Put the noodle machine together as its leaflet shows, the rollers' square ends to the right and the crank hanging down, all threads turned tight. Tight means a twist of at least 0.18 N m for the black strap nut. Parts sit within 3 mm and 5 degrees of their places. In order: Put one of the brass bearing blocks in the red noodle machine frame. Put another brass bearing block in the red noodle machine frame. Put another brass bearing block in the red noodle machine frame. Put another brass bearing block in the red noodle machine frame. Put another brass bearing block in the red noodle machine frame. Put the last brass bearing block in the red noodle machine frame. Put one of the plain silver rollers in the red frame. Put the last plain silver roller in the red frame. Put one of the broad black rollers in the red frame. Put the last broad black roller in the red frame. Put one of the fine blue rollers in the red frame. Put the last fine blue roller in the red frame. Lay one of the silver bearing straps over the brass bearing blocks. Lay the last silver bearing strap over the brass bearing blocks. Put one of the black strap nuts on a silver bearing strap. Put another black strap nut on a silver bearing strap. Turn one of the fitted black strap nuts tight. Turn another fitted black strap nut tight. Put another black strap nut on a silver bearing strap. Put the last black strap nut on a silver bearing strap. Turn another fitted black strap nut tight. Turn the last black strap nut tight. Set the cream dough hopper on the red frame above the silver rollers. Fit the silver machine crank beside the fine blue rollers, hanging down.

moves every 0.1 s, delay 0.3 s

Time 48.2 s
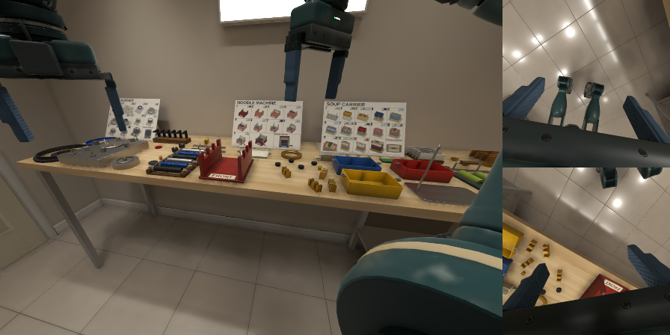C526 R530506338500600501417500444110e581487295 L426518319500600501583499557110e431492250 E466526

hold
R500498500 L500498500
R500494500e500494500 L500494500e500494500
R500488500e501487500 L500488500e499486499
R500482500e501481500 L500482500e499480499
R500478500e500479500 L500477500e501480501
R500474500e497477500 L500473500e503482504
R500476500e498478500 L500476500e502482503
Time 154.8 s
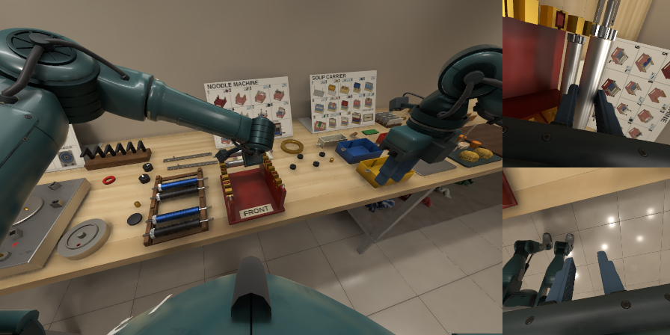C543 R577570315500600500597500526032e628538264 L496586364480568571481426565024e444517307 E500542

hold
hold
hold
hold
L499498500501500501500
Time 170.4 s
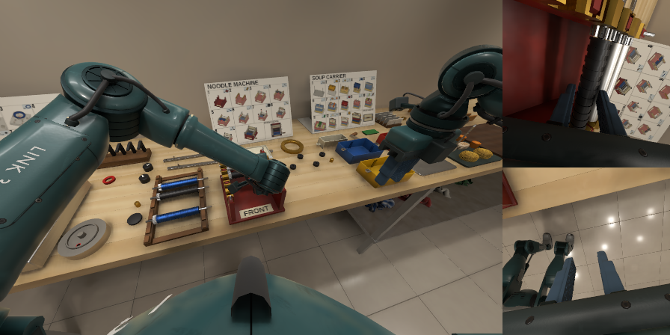C543 R578570315500600500597500526032e628538264 L499599354478563574482422561030e449524308 E500542

L501473490
L497469496498499500505
L489475500495500499500
L477488501491500497500
L464499501486500496500
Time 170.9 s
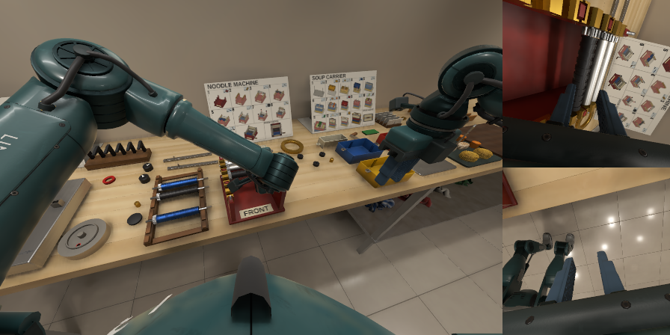C543 R578570315499600500597500526032e628538264 L501588348479564574482423561030e448518307 E500542

L455507501481500495500
L450511500479500494500
L448511500478500494500
L448510500478499494500e450509483
L448510500478499494500e457511482
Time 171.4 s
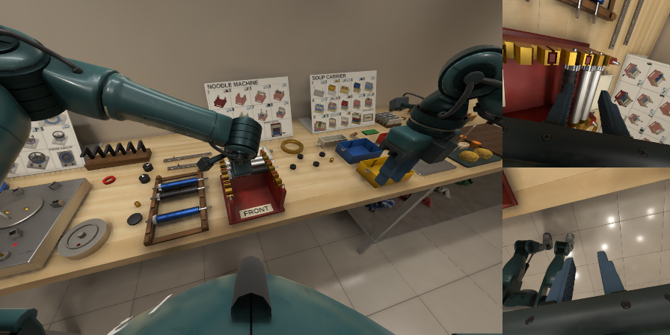C543 R578570315499600500597501526032e628538264 L484585348484581556477442578035e428513304 E500542

L449510500478500494500e463514483
L451509499479500494500e471515486
L459508499483500495500
L467507499486500496500
L478508500490500498500
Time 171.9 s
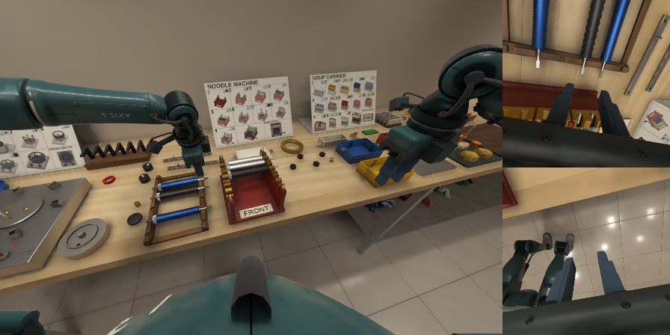C543 R578570315499600500597501526032e628538264 L456591348495598518472481594035e402520296 E500542

L489510500
L495510500498500500500
hold
hold
hold
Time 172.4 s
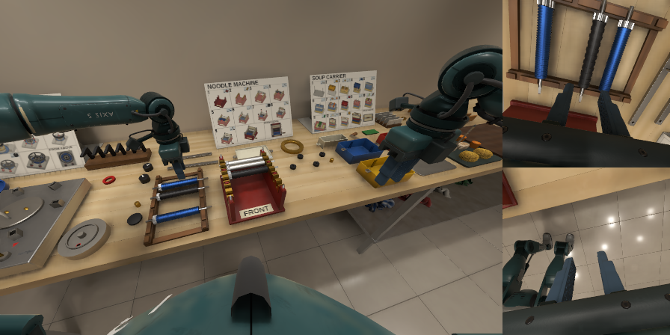C543 R578570315500600500597500526032e628538264 L443596347501600499471501596035e395526292 E500542

hold
L495509498501500501500
L489519496
L487528496501501500500
L489534497
L494534498
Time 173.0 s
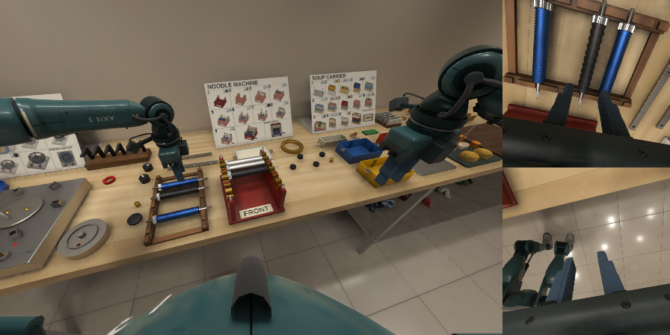C543 R578570315499600500597500526032e628538264 L440600347500600499471500596035e393528292 E500542

L498530499
L500522500e504506504
L500514500
L500506500
hold
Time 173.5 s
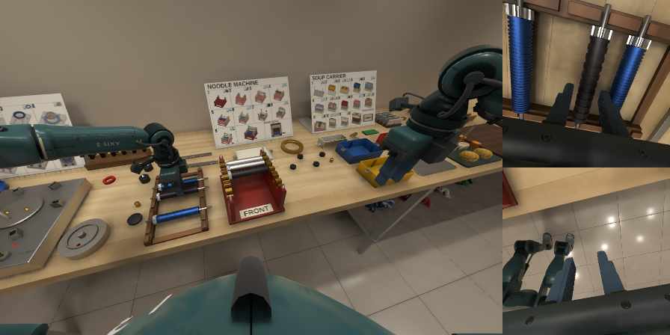C543 R578570315500600500597500526032e628538264 L437617346500600500472500596035e393535292 E500542

hold
hold
L500499500500500500465
hold
L500500500
hold
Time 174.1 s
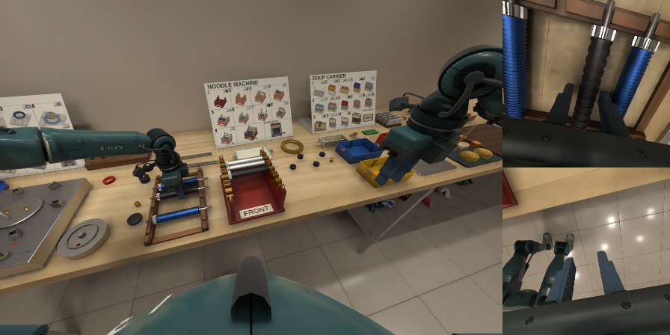C543 R578570315500600500597500526032e628538264 L437618346500600500472500596035e393535293 E500542

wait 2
L500496500
L500487500
L501473500
L501461500
L500456501
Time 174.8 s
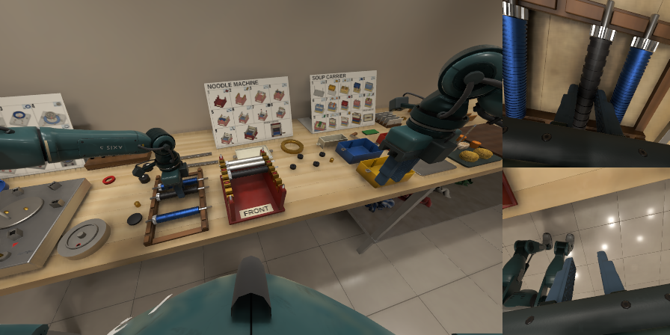C543 R578570315500600500597500526032e628538264 L437616346500600500472500596024e393534292 E500542

L500461501
L500471500
L500480500
L500488500
hold
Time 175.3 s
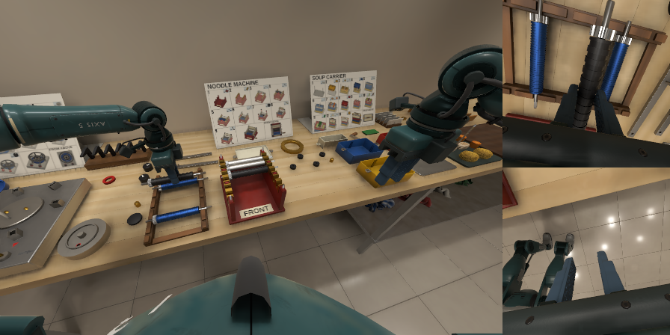C543 R578570315500600500597500526032e628538264 L437599346500600500472500596024e391528290 E500542

hold
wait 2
L502489500501500501500
L506480500502500501500
L516479501506500502500e506485501
L527485501510500503500
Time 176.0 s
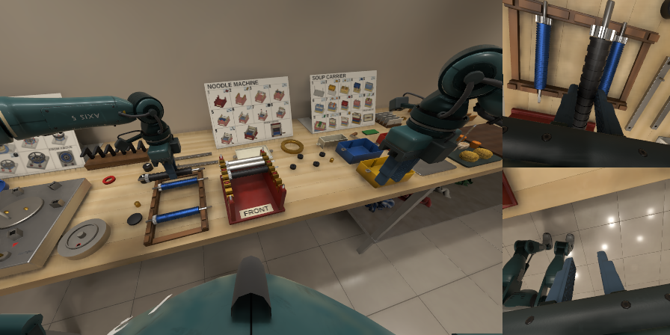C543 R578570315500600500597500526032e628538264 L437594346500600500472500596024e391525289 E500542

L538491502513500504500
L545496502516500505500
L548497502518500505500
L550497502518500505500
L551497502518500505500
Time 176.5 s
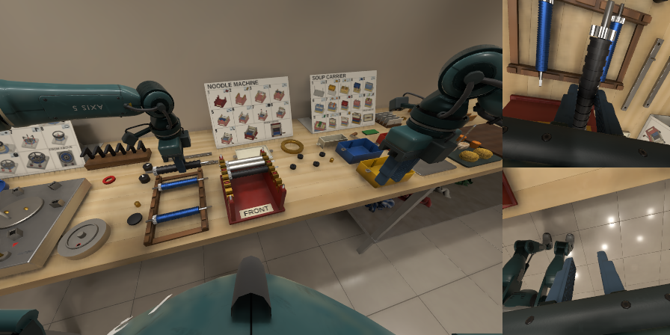C543 R578570315500600500597500526032e628538264 L451587347495598517472482594024e398519293 E500542

L551497502518500505500e548489519
L551497502518500505500e554491517
L550496502519501505500e557495514
L547496501518501505500e556499510
L542497501515500505500e553501506
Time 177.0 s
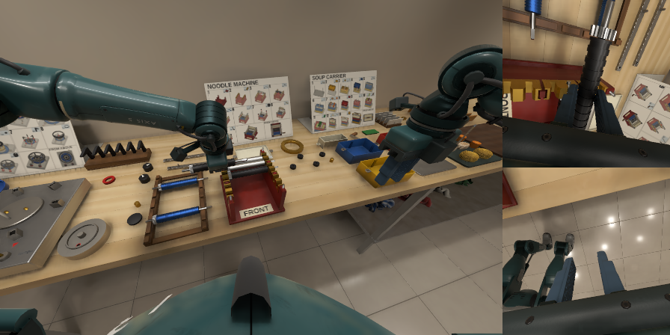C543 R578570315500600500597500526032e628538264 L475587348486588546475452584024e416515301 E500542

L534501501512500503500
L526505500510500502500
L514508499506500502500
L506510499
L501506500
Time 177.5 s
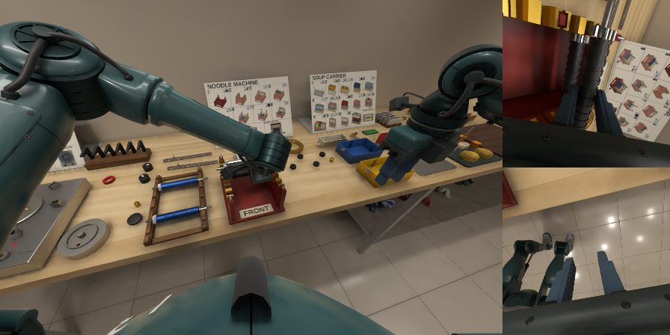C543 R577570315500600500597500526032e628538264 L499586349479568570481427566024e444514306 E500542

hold
hold
hold
hold
L498500499501500500500
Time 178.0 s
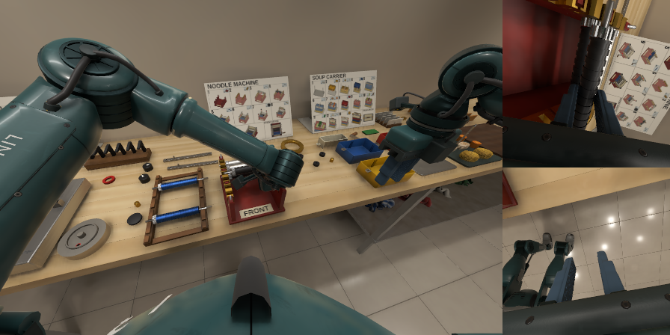C543 R578570315500600500597500526032e628538264 L503590349478564573482424562024e450518307 E500542

L496501498
L495502498
L496502498
L498503498
L500504499
L500504499
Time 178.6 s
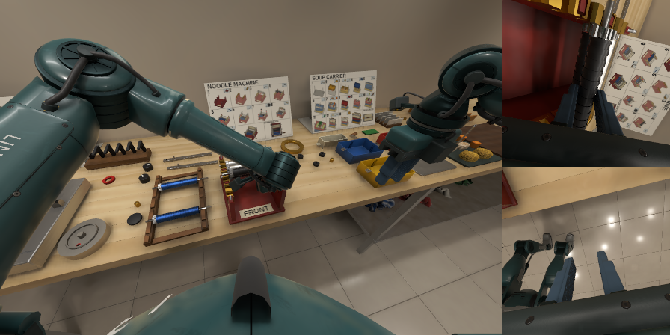C543 R578570315500600500597500526032e628538264 L502591349478564574482423561024e449518307 E500542

L500504499
L500504499
L501504500
L501504500
L500504499
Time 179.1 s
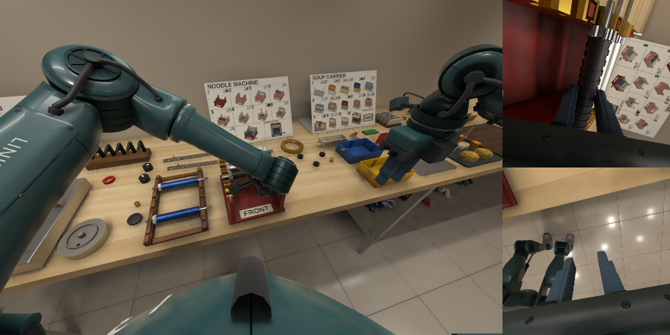C543 R578570315500600500597500526032e628538264 L501594349478564574482423562024e449519307 E500542

L499504499
L500504500
L500504500
L500504499
L500504499
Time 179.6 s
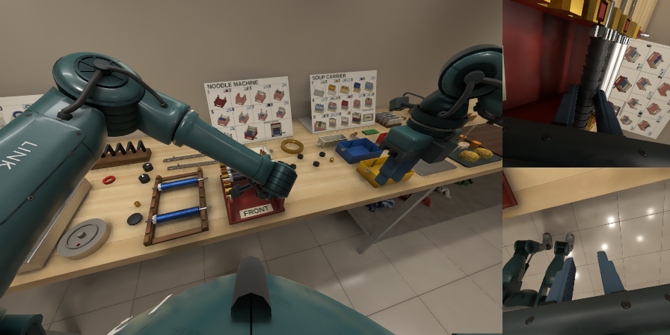C543 R578570315500600500597500526032e628538264 L501597349478564574482423561024e450522308 E500542

L500504500
L500504500500500500500
L500503499
hold
L500503499
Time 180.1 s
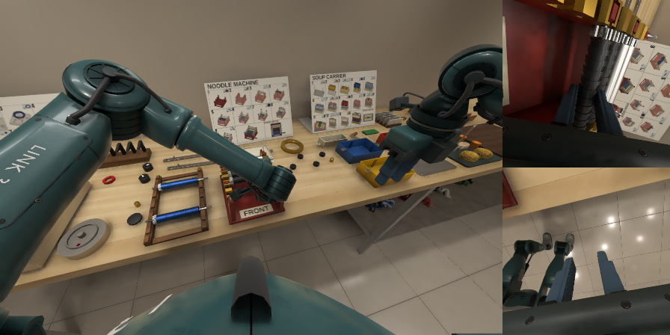C543 R578570315500600500597500526032e628538264 L501599349479564574482423561024e451523308 E500542

hold
L500499500500500500500
hold
hold
hold
hold
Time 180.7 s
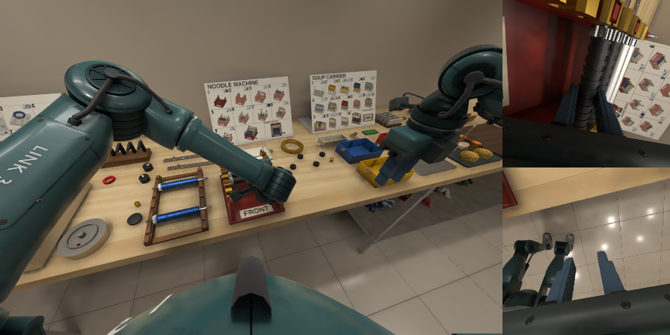C543 R578570315500600500597500526032e628538264 L501599349478564574482423561024e451523308 E500542

hold
L500500500499500500510
L500500500499500499506
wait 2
L501499498
L502494492
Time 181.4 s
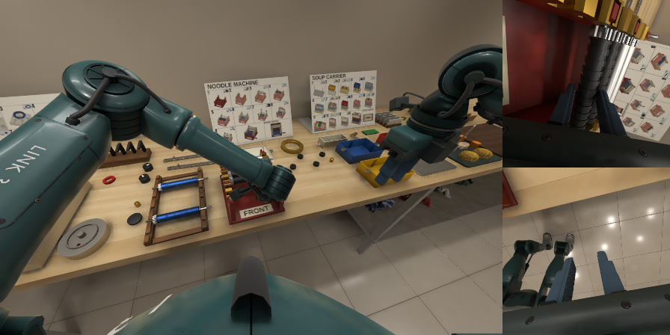C543 R578570315500600500597500526032e628538265 L501599349479564574481424562030e451523308 E500542

L504487486
L504480484
L503476486
L501472492
L496471496498500500505
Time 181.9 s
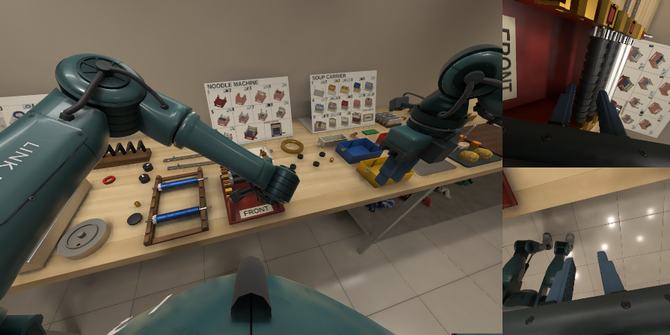C543 R578570315500600500597500526032e628538264 L503594344479564574481424562030e451520308 E500542

L485480496493500499500
L474492494488500497500
L464502491484499495500
L456508488481499495500
L453511486479500495500
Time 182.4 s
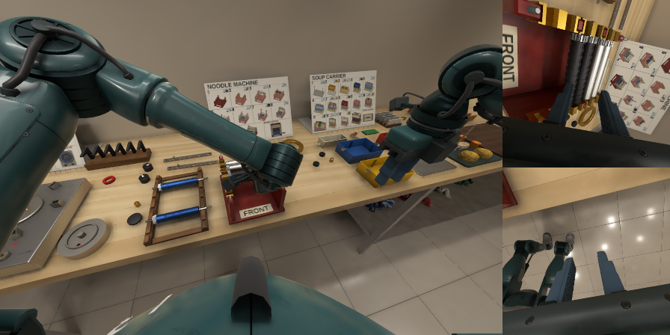C543 R578570315499600500597501526032e628538265 L497583340481572567480430569035e440512305 E500542

L451511486478500494500e438507482
L451510486478500494500
L450510485478499494500
L453509485479499494500
L457508487480500495500
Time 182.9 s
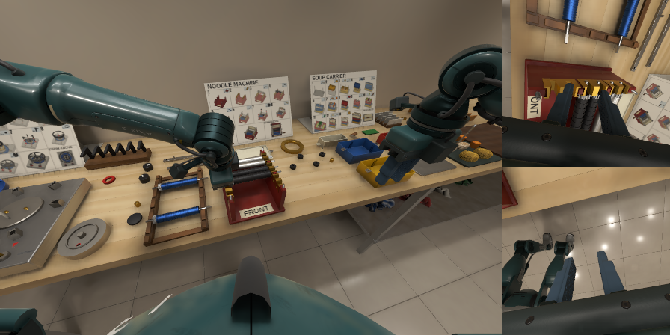C543 R578570315499600500597501526032e628538264 L472588333490593535474464590035e407516298 E500542

L466507490484500496500
L475508492488500497500
L485510495493500499500
L493510498497500500500
L498506500
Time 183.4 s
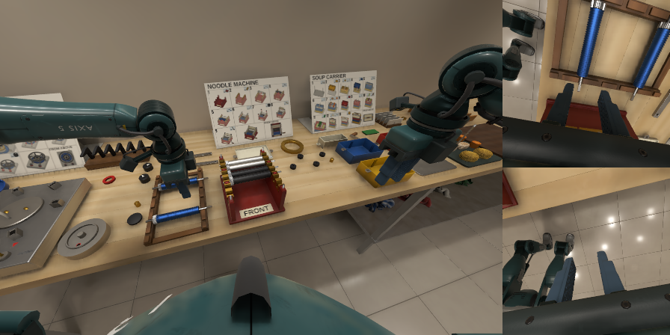C543 R578570315499600500597501526032e628538264 L451592326500600503472497596035e389524286 E500542

hold
hold
L494509499
L488520497e494506495
L486531496e493510495
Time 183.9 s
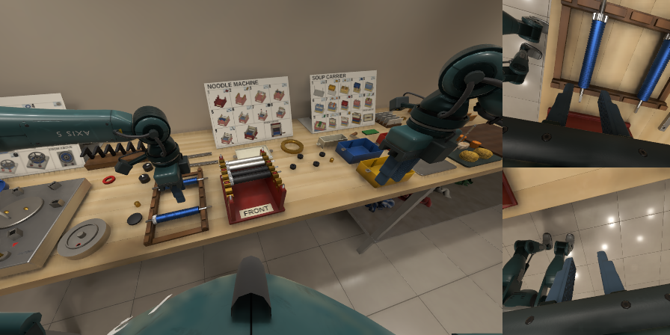C543 R578570315500600500597500526032e628538265 L449595326500600500472500596035e388525286 E500542

L487536496e496514498
L492536497
L498531499
L500523500
L500515500
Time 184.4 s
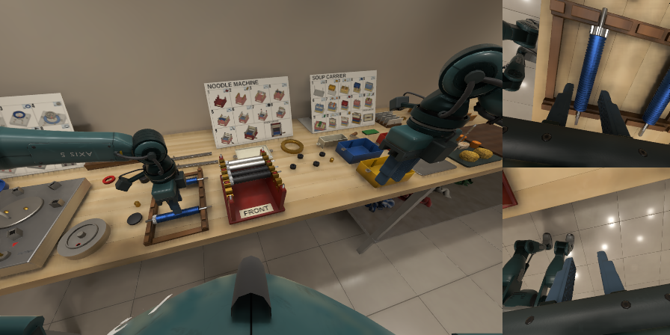C543 R578569315500600500597500526032e628538265 L443611324500600500471500596035e385531285 E500542

L500507500
hold
hold
L500500500500500500465
hold
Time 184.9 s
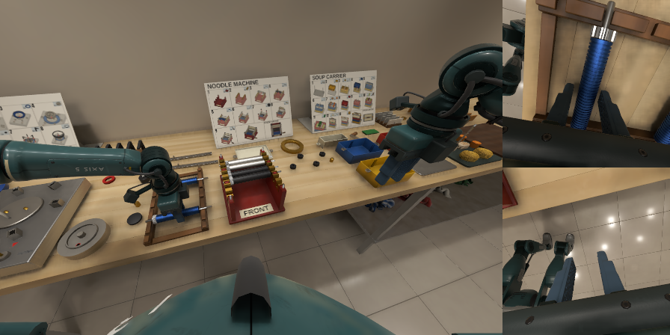C543 R578569315500600500597500526032e628538265 L443618324499600500471500596035e386534286 E500542

hold
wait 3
L500498500
L500491500
L500480500
L501466501
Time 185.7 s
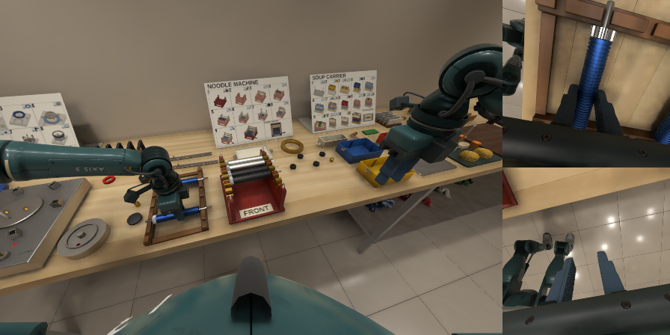C543 R578570315500600500597500526032e628538265 L443618324499600500471500596024e386534286 E500542

L501457501
L500458501e497482493
L500466500e499484495
L500476500
L500484500
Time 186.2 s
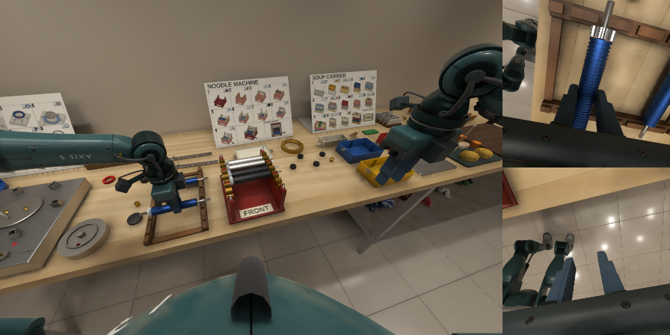C543 R578569315500600500597500526032e628538264 L443606324500600500471500596024e385530283 E500542

L500492500
L500496500
hold
hold
L502490501
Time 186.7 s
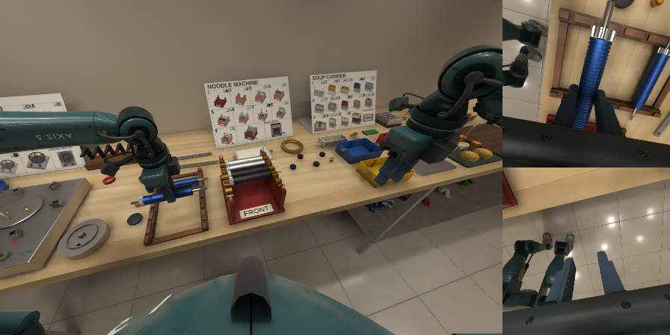C543 R578570315500600500597500526032e628538264 L443595324500600500472500596024e384525281 E500542

L505481502502500501500
L515480504506500502500
L525485506509500503500
L535491510513500504500
L542496512516500505500e532485525
L546497512518501505500e542485528
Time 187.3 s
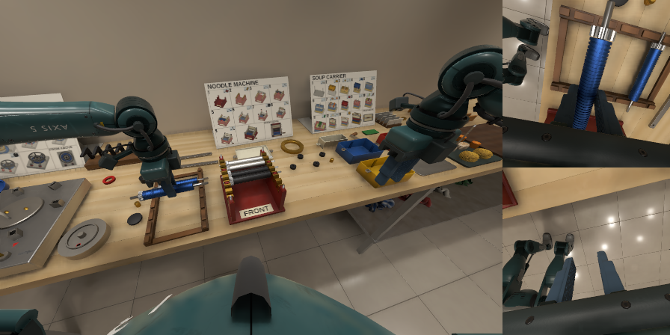C543 R578570315500600500597500526032e628538264 L448588325498600506471493596024e388521284 E500542

L548497512519501505500e546486527
L548497513519500505500e552489526
L548497513519500505500e557490523
L549496513519501505500
L549496512519501505500
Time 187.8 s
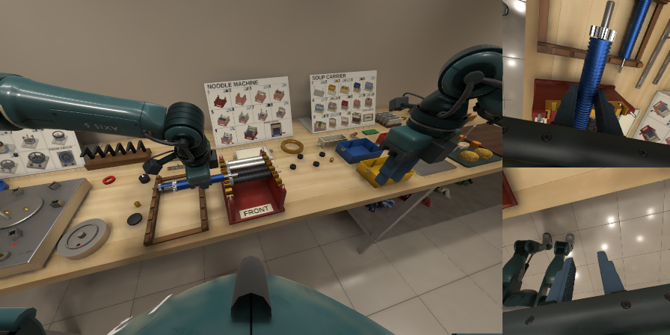C543 R578570315500600500597500526032e628538264 L469587331490594533474465590024e405515296 E500542

L545496511517500505500
L540497510515500505500
L532501508513500504500
L523505505510500502500
L512508503506500501500
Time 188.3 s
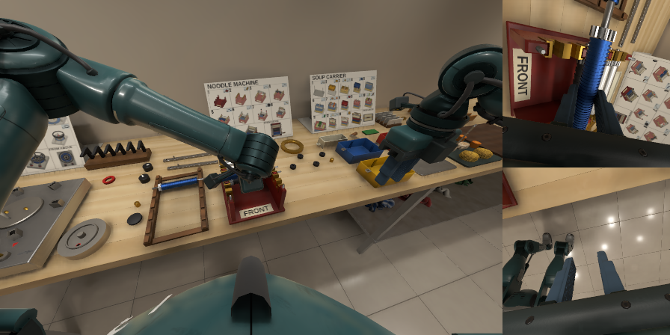C543 R577570315500600500597500526032e628538264 L495585338482576563479435573024e437513305 E500542

L505509501
L500506500
hold
hold
hold
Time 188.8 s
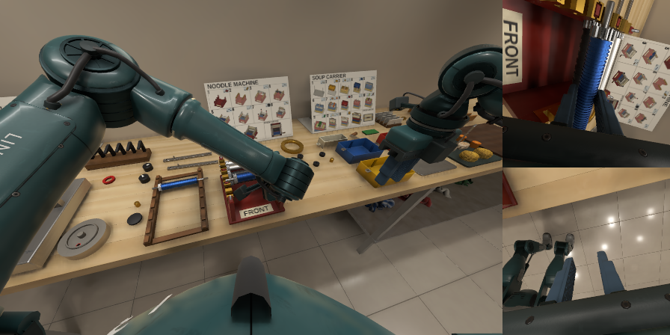C543 R577570315500600500597500526032e628538264 L506589341479565573481424562024e452517306 E500542

L499499499
L497500499
L496501499
L495502498
L496503498501500500500
L498503499
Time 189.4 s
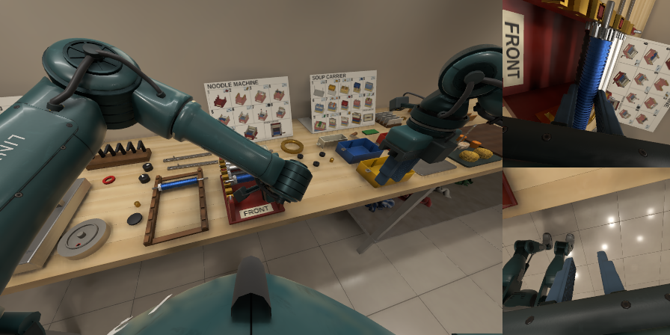C543 R578570315500600500597500526032e628538264 L505590341479565573481424562024e452518307 E500542

L500504499
L500504499
L500504500
L500504500
L500504499
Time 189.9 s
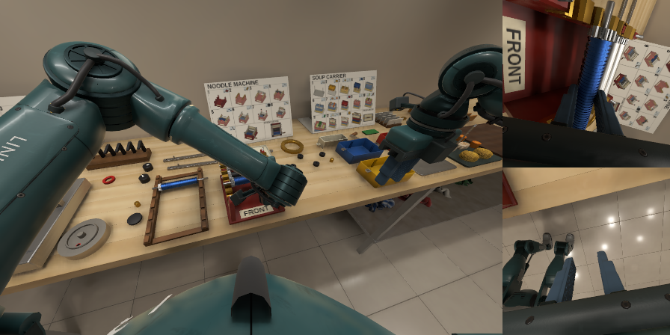C543 R578570315500600500597500526032e628538264 L503592340479564574481424562024e451519307 E500542

L500504499
L500504499
L500504500
L501504500
L501504499
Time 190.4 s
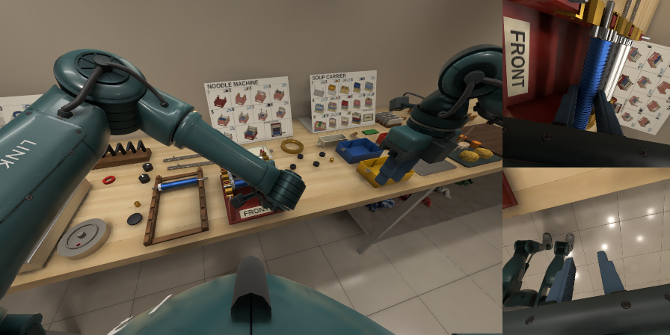C543 R578570315500600500597500526032e628538264 L503595340479564574481423562024e452521308 E500542

L500504499
L500504499
L500504499
L500504499
L500503499
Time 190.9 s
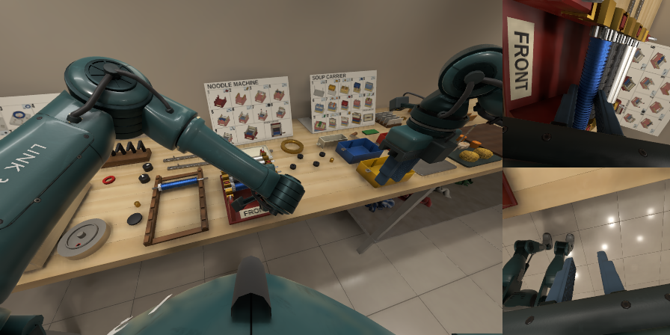C543 R578570315500600500597500526032e628538264 L503598341479564574481423562024e453522308 E500542

hold
hold
L500499500500500500500
hold
hold
hold
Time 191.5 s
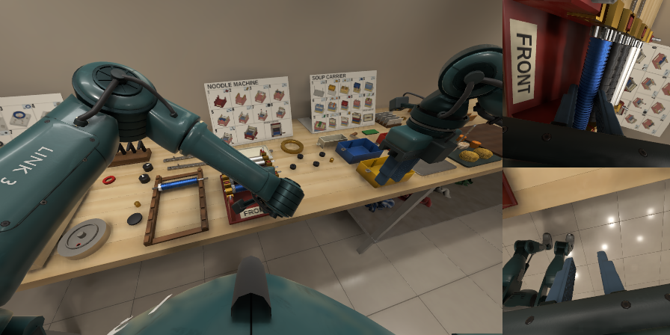C543 R578570315500600500597500526032e628538264 L503600341478564574482423561024e454524308 E500542

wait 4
L500499499500500500510
L500500500500500500506
hold
L501497495
L503491487500500499500
L505483484
L504477485
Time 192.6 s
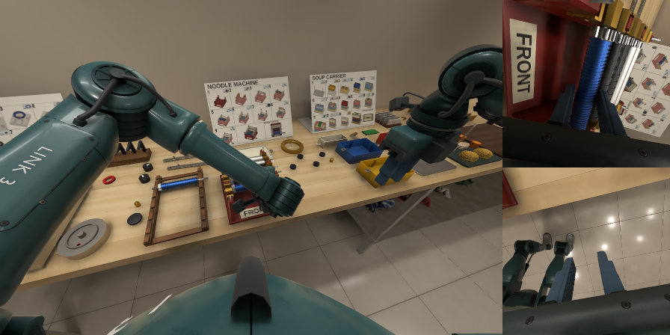C543 R578570315500600500597500526032e628538265 L503600341479564574482423561030e453524308 E500542

L502471490499500500500
L498468497498500500505
L489475504496500499500
L478486510492500498500
L466498514488500497500
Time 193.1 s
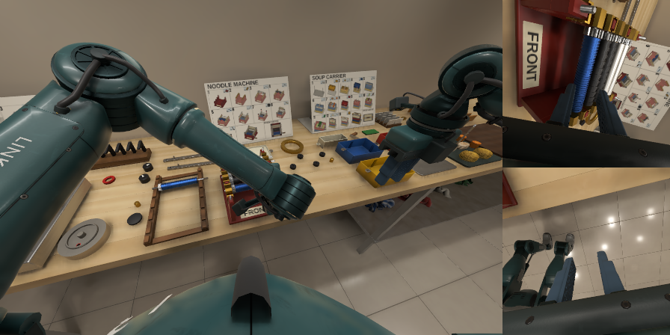C543 R578570315499600500597500526032e628538264 L505589334479565573481424562030e453517307 E500542

L457505517485500496500
L453509518483500495500
L452509519482500495500
L451509520482500495500
L451509519482499495500e458510485
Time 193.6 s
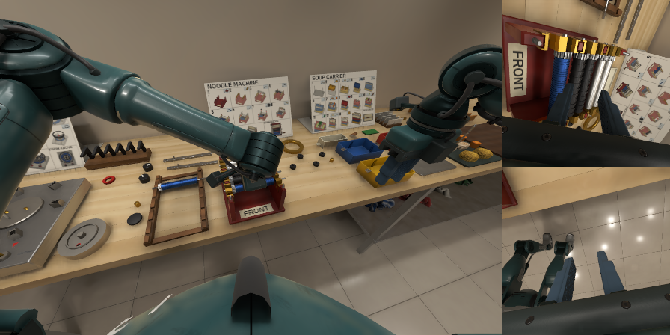C543 R578570315499600500597501526032e628538264 L489584340484579559478439576035e425515304 E500542

L452508519482500496500
L452507519483500496500
L452508518483500495500
L454508517483500496500
L461506515486500497500
